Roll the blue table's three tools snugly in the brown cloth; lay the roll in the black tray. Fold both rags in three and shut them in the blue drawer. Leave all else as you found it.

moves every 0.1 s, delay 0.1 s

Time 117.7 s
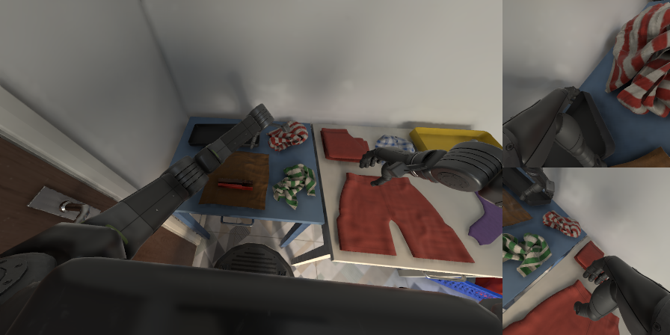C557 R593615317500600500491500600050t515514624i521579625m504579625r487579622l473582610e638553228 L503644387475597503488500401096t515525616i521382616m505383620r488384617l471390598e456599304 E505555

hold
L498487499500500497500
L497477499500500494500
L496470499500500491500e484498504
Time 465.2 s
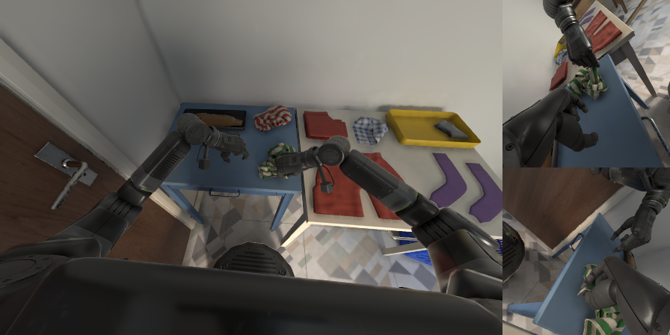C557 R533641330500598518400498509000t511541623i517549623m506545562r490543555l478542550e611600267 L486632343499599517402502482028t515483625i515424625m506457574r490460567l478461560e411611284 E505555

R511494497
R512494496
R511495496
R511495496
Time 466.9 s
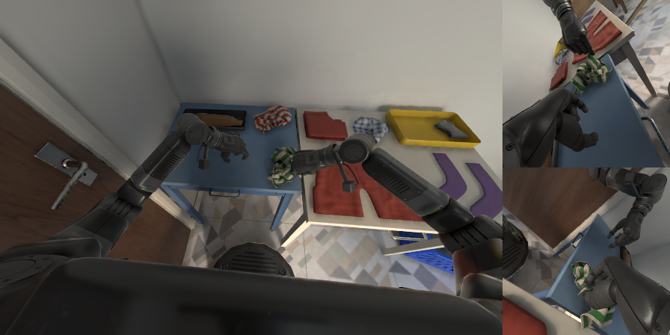C557 R543635328498598519400496509000t511541623i517549623m506545563r490543556l478541551e618594262 L486632343499599517402502482028t515483625i515424625m506457574r490460567l478461560e411611284 E505555

R497481507503501505500
R497480507503501506500
R497481507504501506500
R497481507504501506500
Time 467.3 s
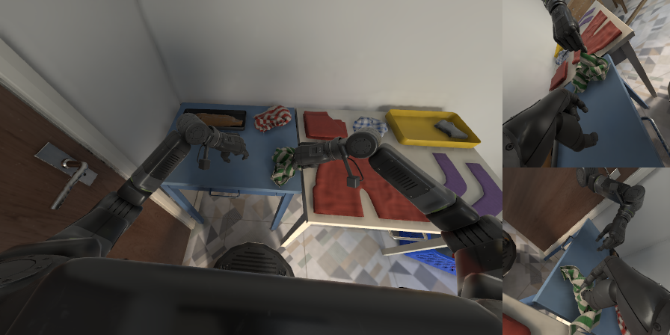C557 R542627331491597523401488510000t511541623i517549623m506545563r490543556l478541551e619593262 L486632343499599517402502482028t515483625i515424625m506457574r490460567l478461560e411611284 E505555

R497481507503501505500
R497481506503501505500
R497482508503502506500
R497484508503502506500
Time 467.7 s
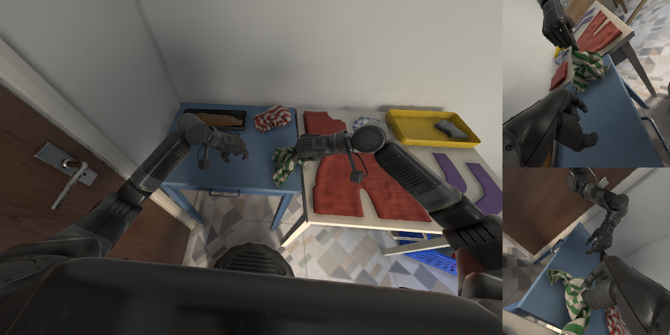C557 R541620334484595527403480511000t511541623i517549623m506545563r490543556l478541551e619593262 L486632343499599517402502482028t515483625i515424625m506457574r490460567l478461560e411611284 E505555

R496484509503502506500
R496484509503501505500
R496484509503501505500
R497484509503502505500
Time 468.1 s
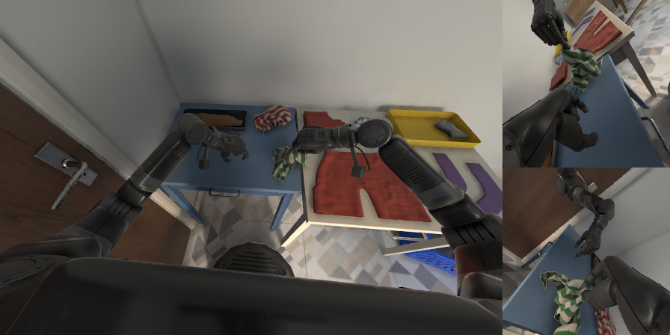C557 R539614338477592531405472512000t511541623i517549623m506545563r490543556l478541551e618593263 L486632343499599517402502482028t515483625i515424625m506457574r490460567l478461560e411611284 E505555

R497484509502502506500
R497484509502502506500
R496484509503502506500
R496484509503502506500
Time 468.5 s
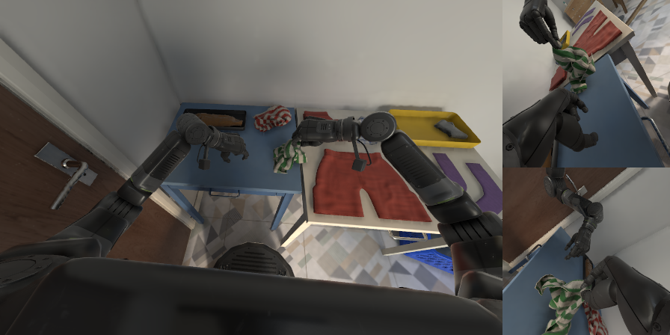C557 R538608342471589535407465513000t511541623i517549623m506545563r490543556l478541551e617593264 L486632343499599517402502482028t515483625i515424625m506457574r490460567l478461560e411611284 E505555

R496484509503502506500
R497484509503502505500
R497484509503501505500
R497484509502501505500
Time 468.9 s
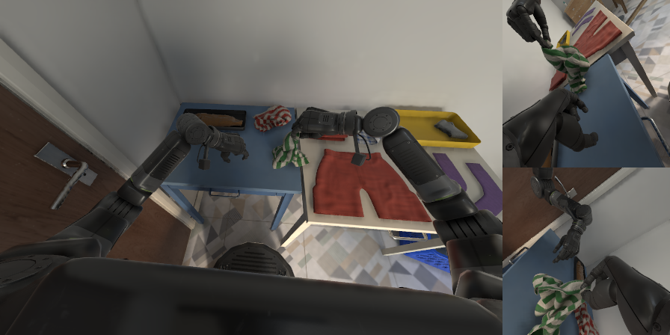C557 R536602346466585539411457514000t511541623i517549623m506545563r490543556l478541551e616594266 L486632343499599517402502482028t515483625i515424625m506457574r490460567l478461560e411611283 E505555

R497489505501501504500
hold
hold
R500499499
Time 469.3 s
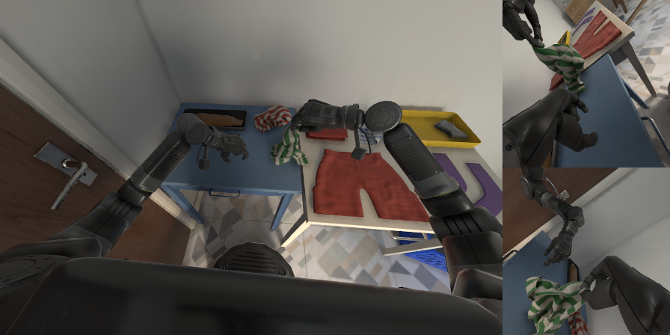C557 R535598349462583541413453515000t511541623i517549623m506545563r490543556l478541551e615594267 L486632343499599517402502482028t515483625i515424625m506457574r490460567l478461560e411611283 E505555

hold
hold
hold
hold
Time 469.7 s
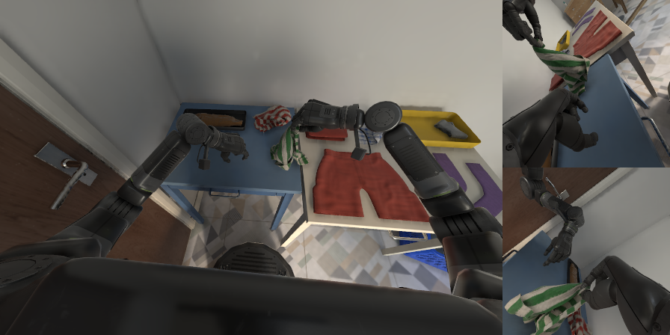C557 R535598349462583541413453515000t511541623i517549623m506545563r490543556l478541551e615594267 L486632343499599517402502482028t515483625i515424625m506457574r490460567l478461560e411611284 E505555

hold
hold
hold
hold
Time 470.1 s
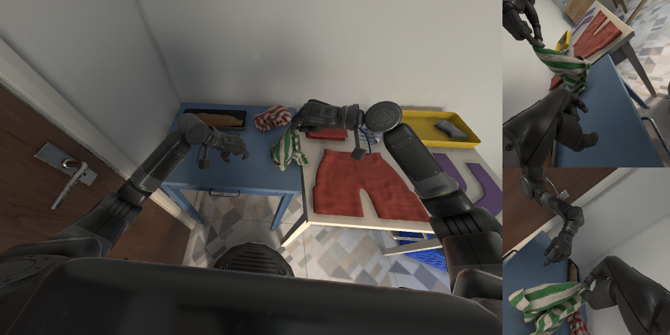C557 R535598349462583541413453515000t511541623i517549623m506545563r490543556l478541551e615594267 L486632343499599517402502482028t515483625i515424625m506457574r490460567l478461560e411611283 E505555

hold
hold
hold
hold
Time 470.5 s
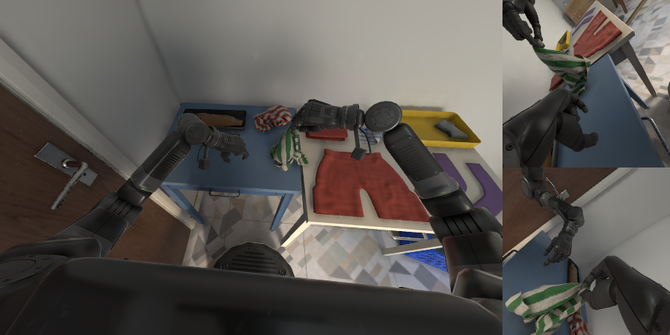C557 R535598349462583541413453515000t511541623i517549623m506545563r490543556l478541551e615594267 L486632343499599517402502482028t515483625i515424625m506457574r490460567l478461560e411611283 E505555

hold
hold
hold
hold
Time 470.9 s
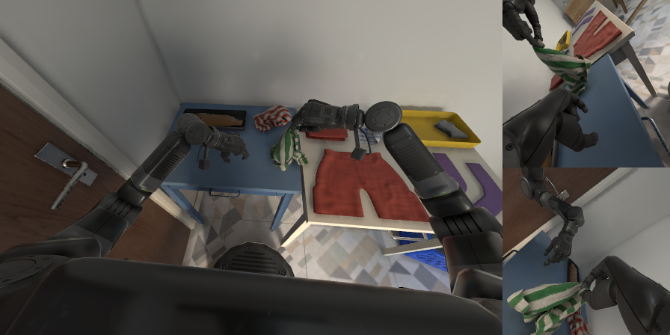C557 R535598349462583541413453515000t511541623i517549623m506545563r490543556l478541551e615594267 L486632343499599517402502482028t515483625i515424625m506457574r490460567l478461560e411611283 E505555

hold
hold
hold
hold
